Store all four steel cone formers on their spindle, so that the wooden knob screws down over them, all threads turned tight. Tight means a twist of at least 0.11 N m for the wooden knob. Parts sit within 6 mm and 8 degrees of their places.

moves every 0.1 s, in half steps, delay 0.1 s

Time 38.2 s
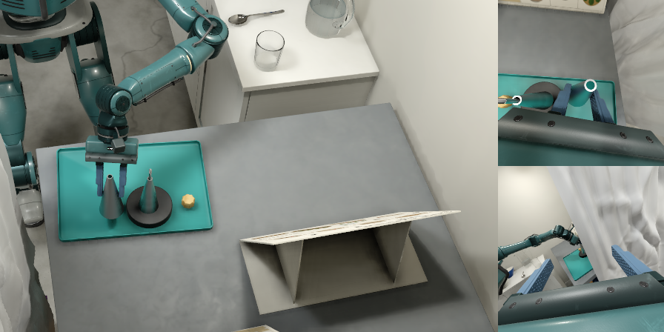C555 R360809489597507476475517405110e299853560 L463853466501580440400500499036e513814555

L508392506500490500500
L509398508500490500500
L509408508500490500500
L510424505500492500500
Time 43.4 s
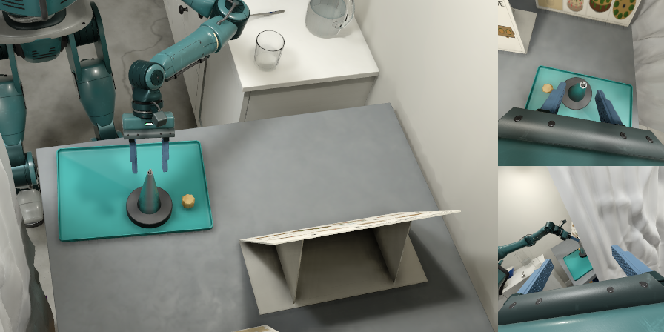C555 R360810489597507476475517405110e299853560 L484844478508580441401499485056e525811569

L522454507513470512500
L530470504517460517500
L535480501520450520500
L540486500523446520500
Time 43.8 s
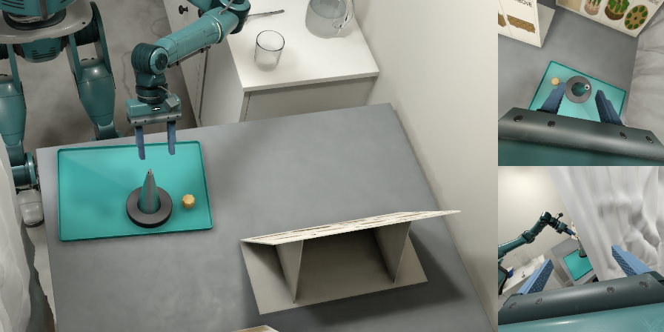C555 R360810489597507476475517405110e299853560 L488833480513586451407493464056e524804566

L540492500524446522500
L540500500524444522500
L537510500523444520500
L537526500521444521500
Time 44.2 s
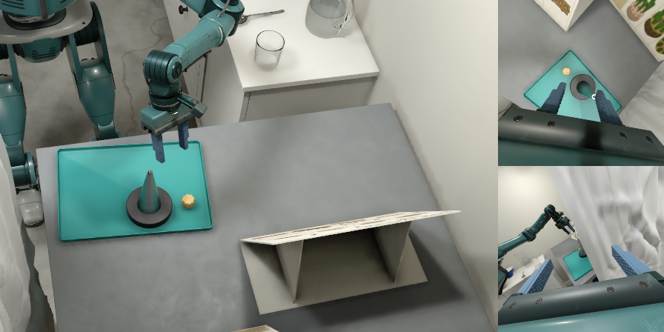C555 R360810489597507476475517405110e299853560 L497831480514595473431490429056e519801560

L536546499521446521500
L530574498518456518500
L523596499515466514500
L516606500511476509500
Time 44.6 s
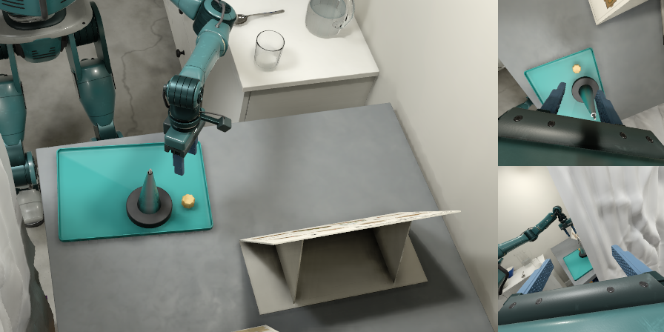C555 R360810489597507476475517405110e299853560 L504841479506599492464494407056e515803556

L510604499507484505500
L507592499504488502500
L506576500503490503500
L506554500503494503500
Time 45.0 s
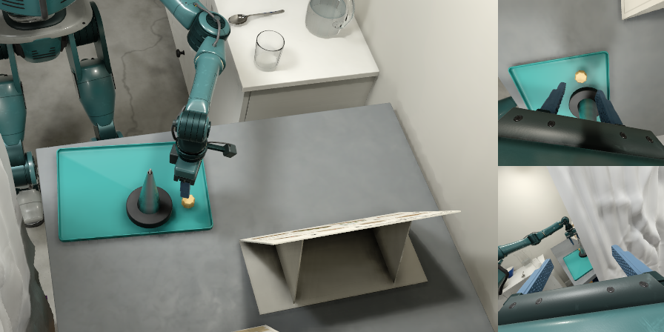C555 R360810489597507476475517405110e299853560 L507863479501600499478499402056e512813555

L503534500501496502500
L502516499
L500508500
hold
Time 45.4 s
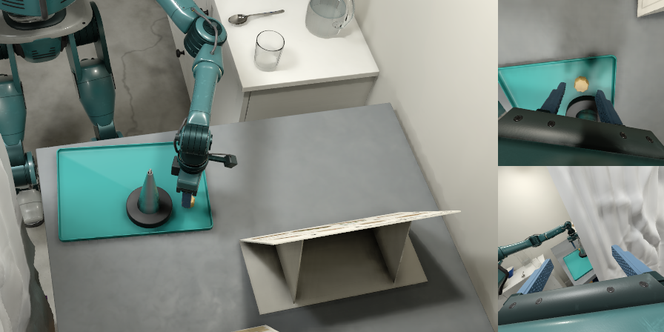C555 R360810489597507476475517405110e299853560 L507871479500600500482500402056e511816555

hold
hold
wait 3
L500512500500498500490
L500526500500496500500
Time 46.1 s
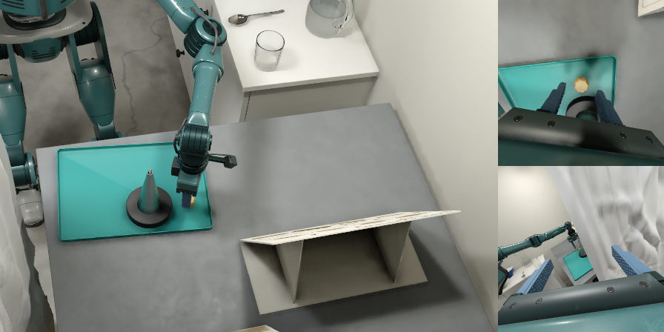C555 R360810489597507476475517405110e299853560 L507871479500600500482500402056e511816555

L499538498500496500500
L499538498500496500500
L497532500
L500522500500498500500
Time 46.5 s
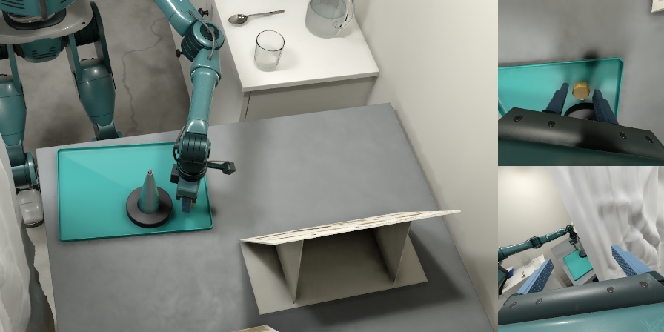C555 R360810489597507476475517405110e299853560 L507879479500600500485500401046e510819554

L500512500
hold
hold
L500500500500500500474
hold
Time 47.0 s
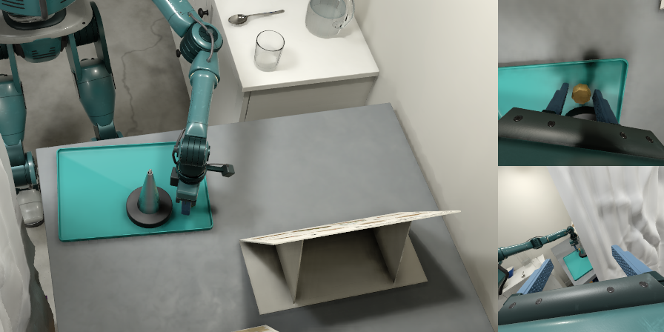C555 R360810489597507476475517405110e299853560 L507881479500600500486500401046e509820554

hold
hold
hold
hold
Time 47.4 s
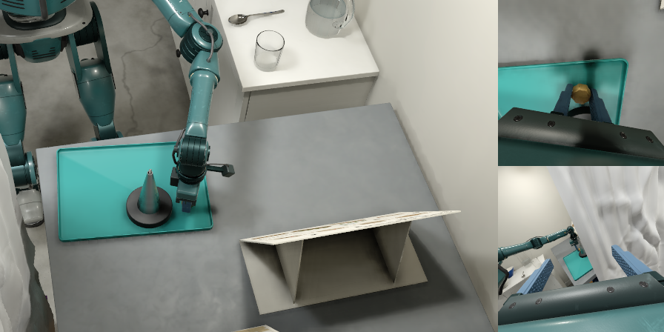C555 R360810489597507476475517405110e299853560 L507881479500600500486500401031e509820554

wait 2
L500480500
L500458500500498500500
L500428500500488500500
L497408500500474500500
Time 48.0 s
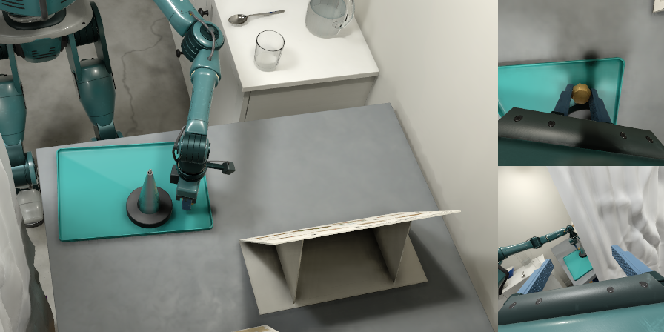C555 R360810489597507476475517405110e299853560 L507879479500600500486500401031e510819554

L489396496500462500500
L478394495500456500500
L468396493501454502500
L462396490501452502500
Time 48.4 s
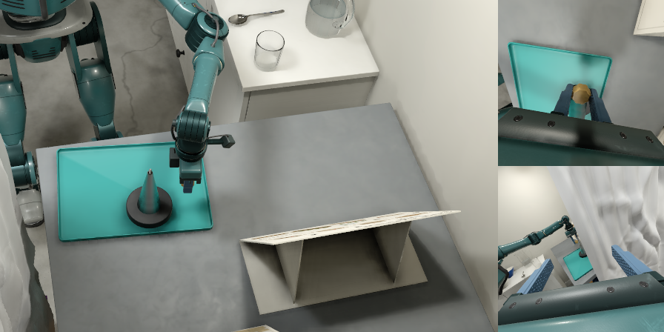C555 R360810489597507476475517405110e299853560 L506859479500600500507500400031e511810553

L453402488501450502500
L443414486500450500500
Re500502500 L433444483500456500500e467460473
L435476482500464500500
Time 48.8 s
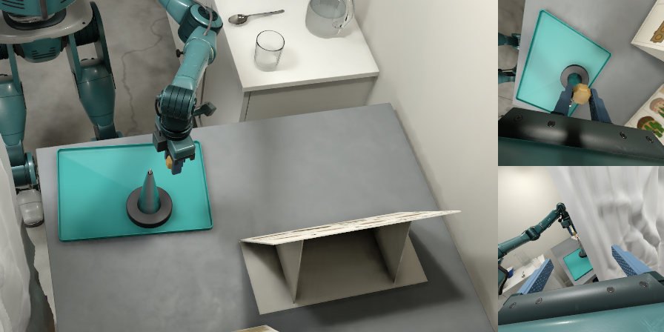C555 R360810489597507476475517405110e299853560 L495835476500600500546500411031e506800548

L451494486500476500500
L472500492500488500500
L486500496500494500500
L490500498500496500500
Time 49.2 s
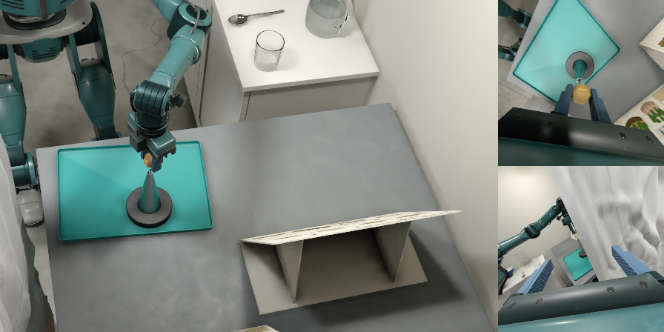C555 R360810489597507476475517405110e299853560 L484832473500600500562500422031e501797544

L494502500
L497502500
L499500498
L499500498
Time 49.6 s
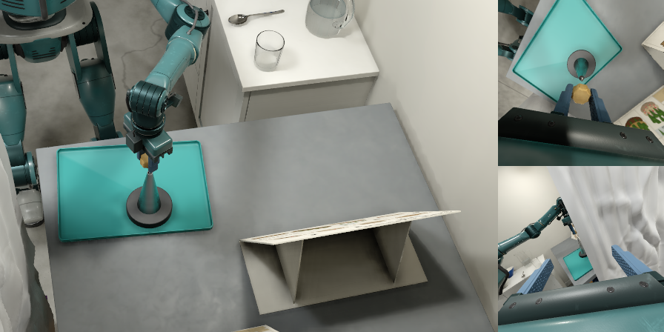C555 R360810489597507476475517405110e299853560 L483832473500600500564500423031e500797544

hold
hold
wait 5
L501500502
hold
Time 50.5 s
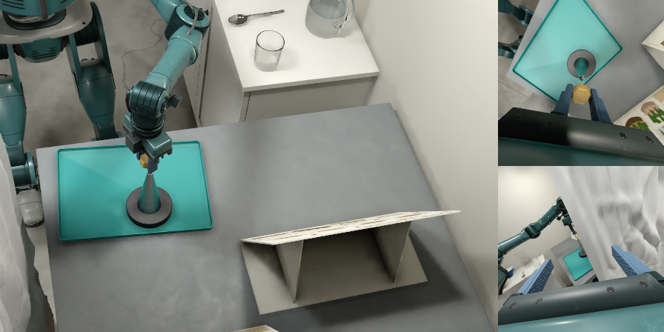C555 R360810489597507476475517405110e299853560 L482832473500600500564500423031e500797544

hold
hold
L505510506
L512520511
